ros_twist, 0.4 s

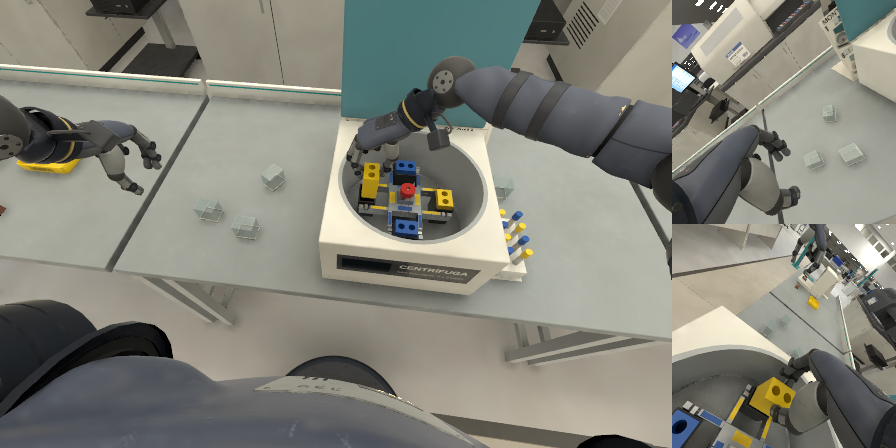R 540 27 209, 0 -1 -100, -9 100 -1, 27, tips 15 25 124, 24 67 125, 6 67 125, -10 43 56, -22 41 51. L 381 420 279, 0 0 -100, -99 -15 0, 44, tips 15 -17 124, 24 -76 126, 7 -76 125, -10 -40 66, -21 -39 59. Base. Camera 118 14 666, 51 11 -85, 21 -98 0

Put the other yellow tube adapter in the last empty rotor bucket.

right_twist: {linear: {x: 0.003, y: 0.002, z: -0.016}, angular: {x: 0.02, y: 0.01, z: 0.00}}
right_gripper: {position: 0.012}
right_thumb: {thumb_x: 0.000, thumb_y: 0.000, thumb_z: 0.000}
right_index: {index_x: 0.000, index_y: 0.000, index_z: 0.000}
right_middle: {middle_x: 0.000, middle_y: 0.000, middle_z: 0.000}
right_ring: {ring_x: 0.000, ring_y: 0.000, ring_z: 0.000}
right_little: {little_x: 0.000, little_y: 0.000, little_z: 0.000}
left_twist: {linear: {x: 0.000, y: 0.000, z: 0.000}, angular: {x: 0.00, y: 0.00, z: 0.00}}
left_gripper: {position: 0.043}
left_thumb: {thumb_x: 0.000, thumb_y: 0.000, thumb_z: 0.000}
left_index: {index_x: 0.000, index_y: 0.000, index_z: 0.000}
left_middle: {middle_x: 0.000, middle_y: 0.000, middle_z: 0.000}
left_ring: {ring_x: 0.000, ring_y: 0.000, ring_z: 0.000}
left_little: {little_x: 0.000, little_y: 0.000, little_z: 0.000}
cmd_vel: {linear: {x: 0.000, y: 0.000}, angular: {z: 0.000}}
